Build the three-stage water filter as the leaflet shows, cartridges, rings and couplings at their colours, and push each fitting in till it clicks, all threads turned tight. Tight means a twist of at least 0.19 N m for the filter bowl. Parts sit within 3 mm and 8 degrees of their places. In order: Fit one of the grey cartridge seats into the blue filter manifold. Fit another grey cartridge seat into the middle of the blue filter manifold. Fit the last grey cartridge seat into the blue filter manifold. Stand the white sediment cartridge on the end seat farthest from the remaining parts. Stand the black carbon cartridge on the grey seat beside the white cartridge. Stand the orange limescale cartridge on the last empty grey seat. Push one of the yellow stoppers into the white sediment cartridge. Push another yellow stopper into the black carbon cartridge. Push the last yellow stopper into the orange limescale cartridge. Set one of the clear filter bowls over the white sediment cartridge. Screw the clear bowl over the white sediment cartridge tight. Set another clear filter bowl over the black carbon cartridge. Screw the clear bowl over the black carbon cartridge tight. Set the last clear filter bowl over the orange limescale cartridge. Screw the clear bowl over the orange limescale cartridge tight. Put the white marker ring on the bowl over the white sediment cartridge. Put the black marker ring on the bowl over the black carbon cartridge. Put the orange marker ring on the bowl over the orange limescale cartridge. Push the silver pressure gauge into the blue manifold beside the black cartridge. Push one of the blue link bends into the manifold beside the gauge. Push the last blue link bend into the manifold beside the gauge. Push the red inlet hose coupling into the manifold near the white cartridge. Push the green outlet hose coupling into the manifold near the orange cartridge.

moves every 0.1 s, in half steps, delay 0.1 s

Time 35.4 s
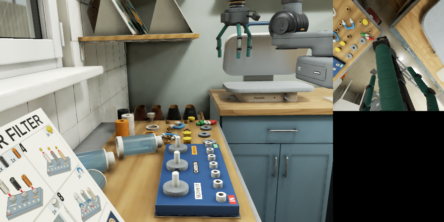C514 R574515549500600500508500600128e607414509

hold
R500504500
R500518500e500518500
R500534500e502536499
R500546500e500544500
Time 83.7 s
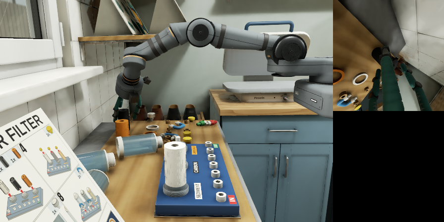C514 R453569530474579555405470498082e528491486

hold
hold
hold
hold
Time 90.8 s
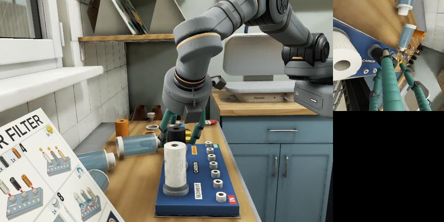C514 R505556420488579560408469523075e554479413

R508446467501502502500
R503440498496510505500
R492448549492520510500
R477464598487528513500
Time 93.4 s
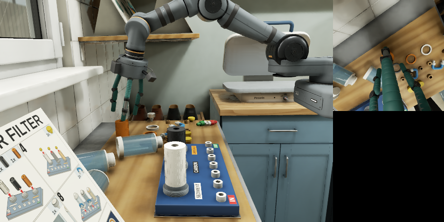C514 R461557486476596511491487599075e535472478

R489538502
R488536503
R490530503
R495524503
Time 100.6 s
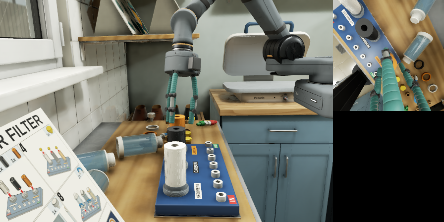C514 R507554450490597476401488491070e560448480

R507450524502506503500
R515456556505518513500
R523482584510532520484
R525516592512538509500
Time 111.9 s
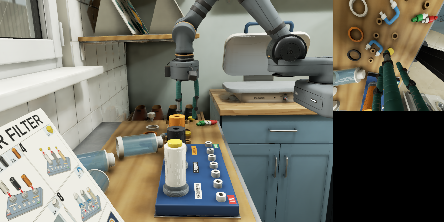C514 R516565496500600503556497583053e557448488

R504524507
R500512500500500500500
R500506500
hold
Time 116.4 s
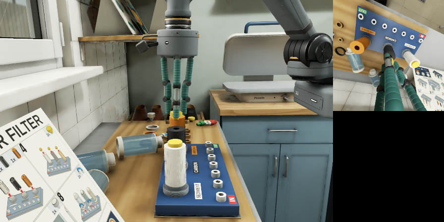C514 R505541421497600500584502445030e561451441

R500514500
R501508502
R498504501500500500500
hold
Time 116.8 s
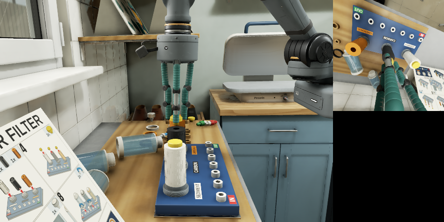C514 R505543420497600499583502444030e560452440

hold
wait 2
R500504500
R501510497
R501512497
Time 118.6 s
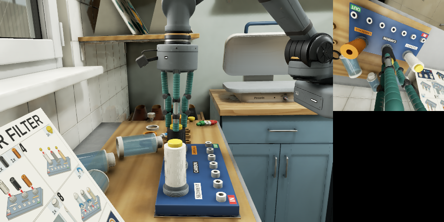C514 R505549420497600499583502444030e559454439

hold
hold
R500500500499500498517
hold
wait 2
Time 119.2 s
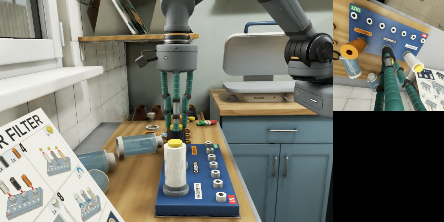C514 R505549420498600498583501444038e559454440

hold
hold
hold
hold
R505480516501498502500
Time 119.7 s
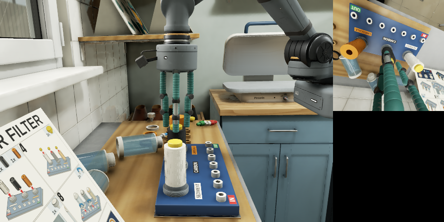C514 R505549420497600498583501444047e559454440

R512460535502494503514
R523460573500486504500
R535474605501480506500
R538484622503478505500
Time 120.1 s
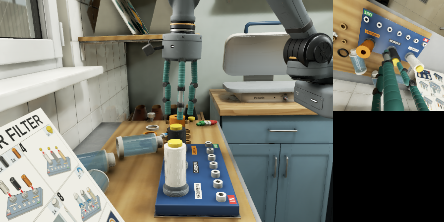C514 R509542431494600499587504451060e564448445

R540488621504476507500
R539490619506476506500
R540494621506476506500
R538502622505474504500
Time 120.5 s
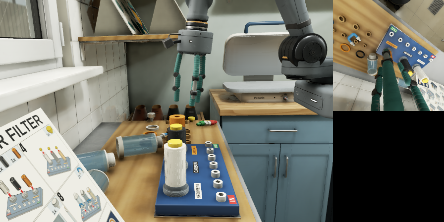C514 R517540457488599500594511467061e576440459

R540510621505472504500
R538522617506472506500
R538532615507470508500
R538546606509466507500
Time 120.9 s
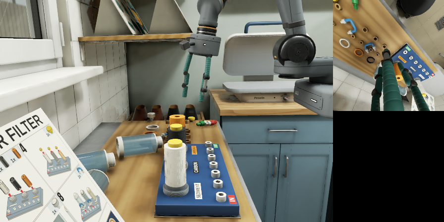C514 R526544485482598500598518491061e585436475

R536556602508462505500
R529544606503462505500
R522524615497464507500
R516510621493464509500
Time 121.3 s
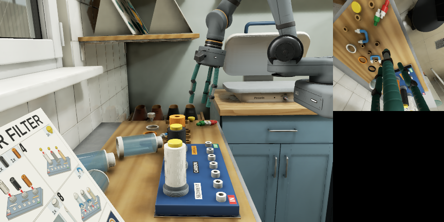C514 R532553505479598497596521515061e584437488

R509506623492464510500
R499510622493466511500
R492520619496468512500
R489538614497470511500
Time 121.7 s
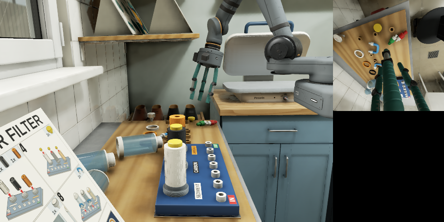C514 R533555532474596486588529538061e583440514

R486554604497474511500
R485556579499480510500
R485552553501484509500
R487536524501492506500
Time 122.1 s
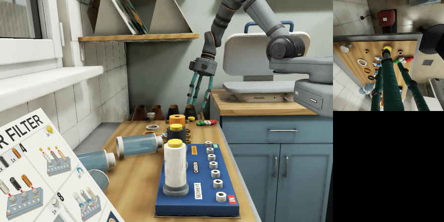C514 R530566552471593478577536552061e578451538

R491524505
R495512499
R496506498
R497502499
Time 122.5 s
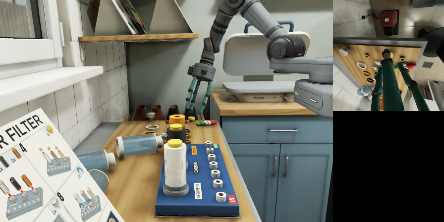C514 R529571554470593478575537554061e575456543

R499502498
hold
hold
hold
R489516493500498500500
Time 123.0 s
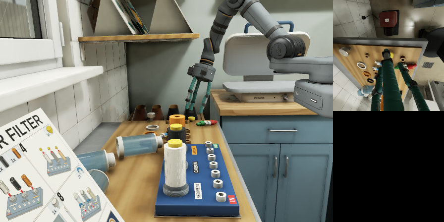C514 R529571553470593478576537554061e575456543

R478532487
R478538487
R486532492
R495518496
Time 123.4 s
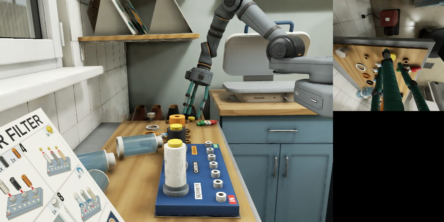C514 R525577551470593477575537554061e570461544

hold
hold
R500500500501500502464
hold
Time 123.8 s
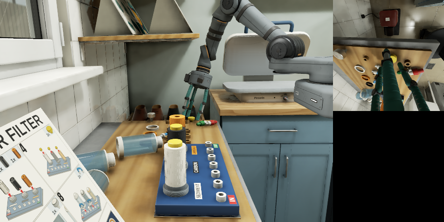C514 R525579551470593478575537555061e569461544

hold
hold
hold
hold
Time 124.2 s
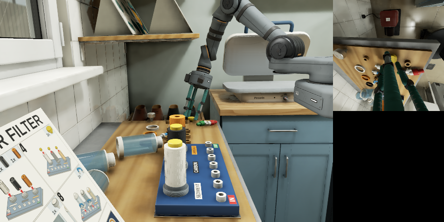C514 R525579551469593478575538555040e569461544

hold
hold
hold
hold
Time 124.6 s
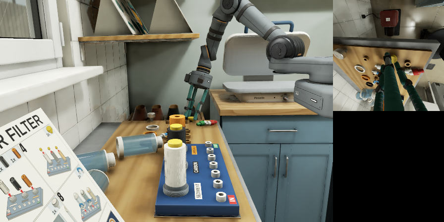C514 R525579551469593478575538555037e569461544

hold
hold
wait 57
R502470499
R505442490502498499500
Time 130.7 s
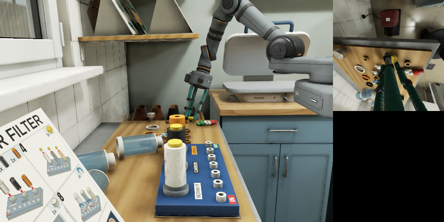C514 R525577551469593478575538555037e570460543

R507440449505492504500
R505454408510484508500
R500462388512478509500
R497464383511476507500
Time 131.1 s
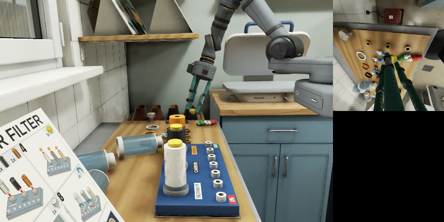C514 R526565535466592482567537564037e575448528

R497464383509476504500
R495464382509476504500
R493466383509474504500
R493468380510474501500
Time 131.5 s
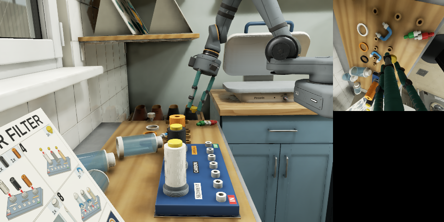C514 R525558513466592483555534577037e577441512

R492468381507472500500
R486466383503468501500
R475462384494462494500
R464458389487456489500
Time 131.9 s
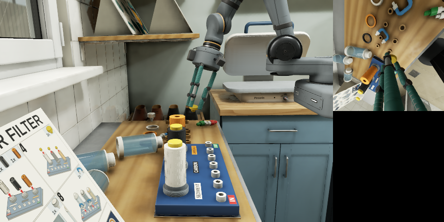C514 R522550484471593478533531589037e581437491

R457456393483452487500
R452458393482450485500
R452460393488452484500
R454468397495460487500
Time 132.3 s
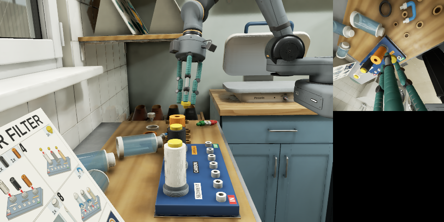C514 R514542464491593464507537593037e572440488

R464486417498470489500
R478502443499480494500
R489512474
R496516493498498501500
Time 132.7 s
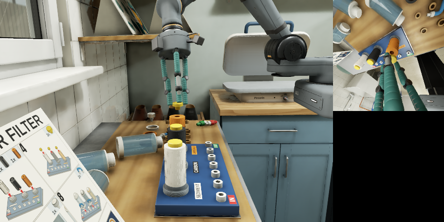C514 R507540448505593463491537592037e557448480

R500512500
R500506500
R498504501
hold
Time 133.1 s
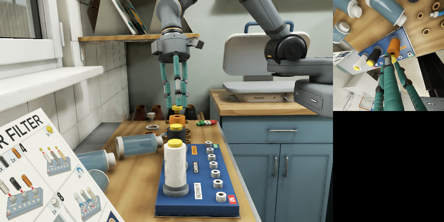C514 R507542448505593462491538592037e557448480

hold
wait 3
R502502499
R501504497
R502508496
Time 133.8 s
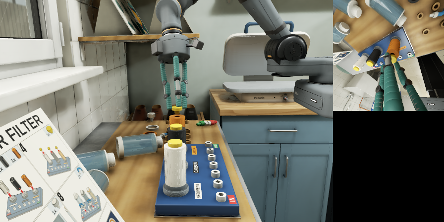C514 R507542448505593462491538592037e556448480

R501510497
R499510498
R500510500
R500510500
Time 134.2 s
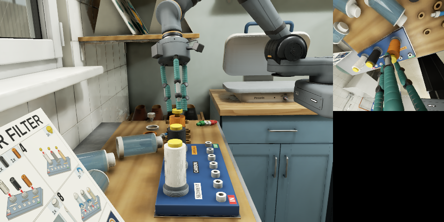C514 R507545448505593462491538592037e556449479

R500510500
R500512500
R501512502
R500508500
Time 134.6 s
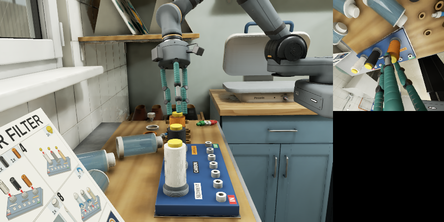C514 R507547448505593462491538592037e555449479

hold
R500502500
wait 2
R500502500500500500518
hold
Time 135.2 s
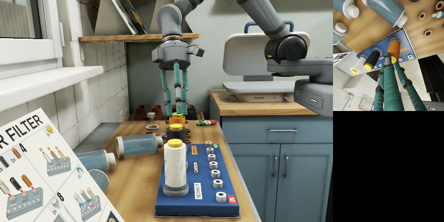C514 R507547448504593462491538592038e555449479

hold
hold
hold
hold
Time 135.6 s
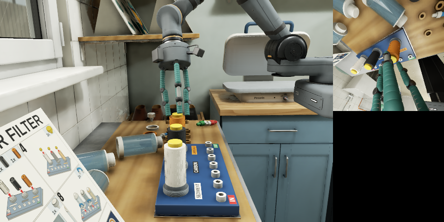C514 R507547448504593462491538592054e555450479

R487488517500498500500
R469482535501494502540
R438506551501490506540
R409540562502486511540
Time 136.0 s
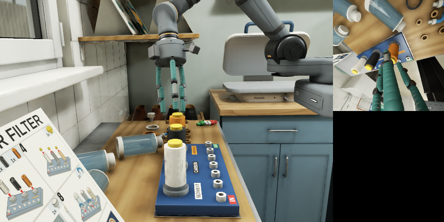C514 R503545453504593463487537592056e553451481

R397558566502484511540
R397558566503484512540
R412554555503488512540
R431550541502490511540
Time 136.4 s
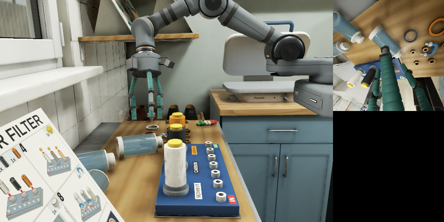C514 R480558468502594465473534590092e535473490

R457540519501494509533
R480530502
R494516494
R498508497
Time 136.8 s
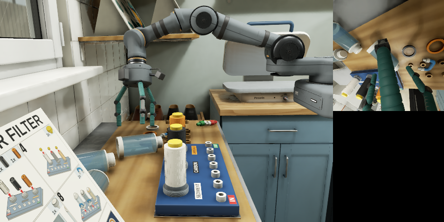C514 R474565470500594465469533589126e531481491

R499504498
hold
hold
hold
R499516494
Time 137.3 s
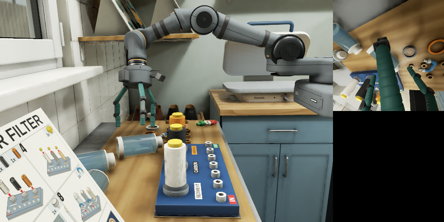C514 R474565470499594466469533589125e531481491

R499532487
R499540482
R500540484
R500540484
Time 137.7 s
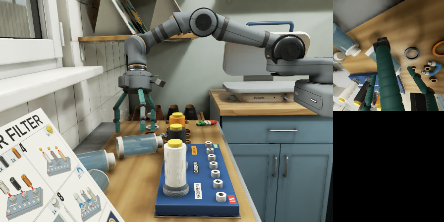C514 R474571468499594466469533589125e530483489

R498538485
R499534487
R498526489
R500514496
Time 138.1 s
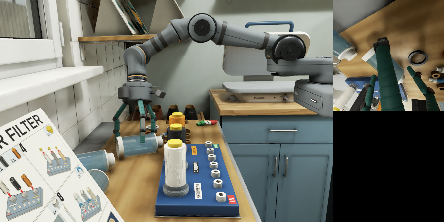C514 R474580464500594465469533589125e529488487

hold
hold
R500500500501500502460
R500500500500500500460
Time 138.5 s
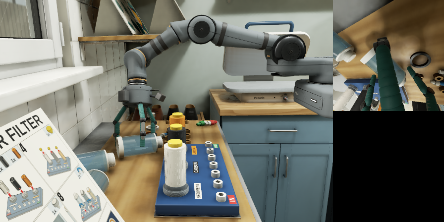C514 R474581464499594466469533589125e528488487

R500500500500500500460
R500500500500500500461
hold
hold
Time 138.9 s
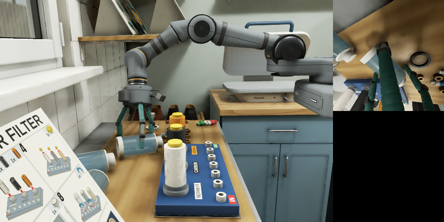C514 R474581464499594466469532589097e529488487

hold
hold
hold
R500502500
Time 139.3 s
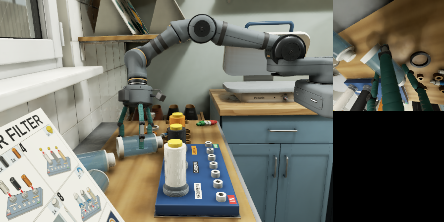C514 R474581464499594466469532589092e529488487

hold
hold
R500470500503498501500
R503436498508492502500
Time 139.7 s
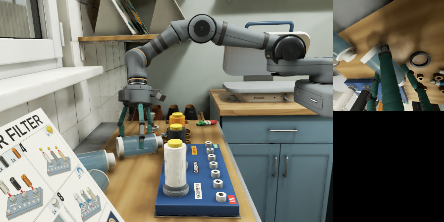C514 R474580464499594466469532589091e529486487

R513408476526474505500
R525398448543458509500
R528394430552448513500
R529396431554446512500
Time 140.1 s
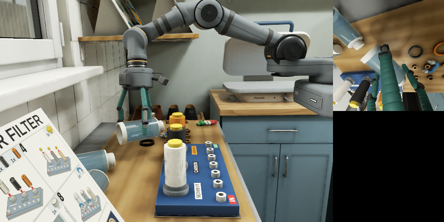C514 R477561457498599487448510585091e536470471

R527394437556446511500
R525392436555446514500
R524392432555446514500
R524396432557446513500
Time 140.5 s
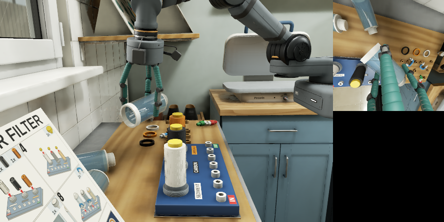C514 R482538443485596523420475554091e548461448

R524408434555446514500
R523422433555446514500
R524440432555446514500
R523460430555446514500
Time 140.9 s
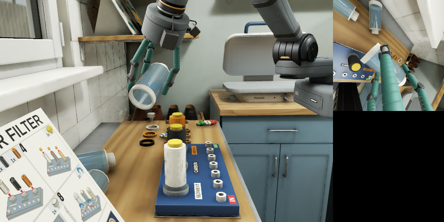C514 R487520429462579548411454505091e562456431

R522484428555446514500
R522502428553448515500
R522514428552448513500
R524520427552446513500
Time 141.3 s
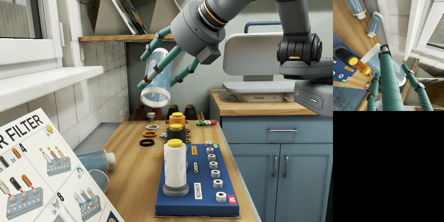C514 R492518414433552553425454452091e573457419

R524522427552446513500
R525520429552448513500
R524520427551448511500
R524522427548450511500
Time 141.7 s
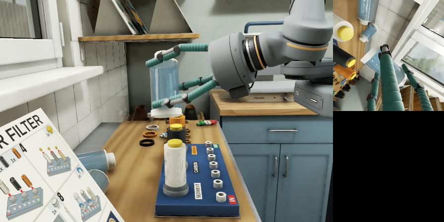C514 R497522398410526536458476413091e580462409

R521526441538460510500
R515528458528470509500
R507528477516482504500
R501522495
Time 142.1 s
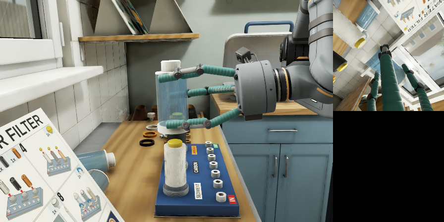C514 R501528386402512515485499401091e583469404

R500514500
hold
R500502500
hold
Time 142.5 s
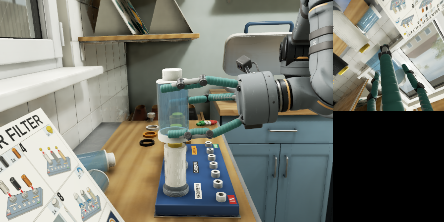C514 R501531386402512514486500401091e582470403

hold
hold
R501522502501500502500
R502548503
R501568502
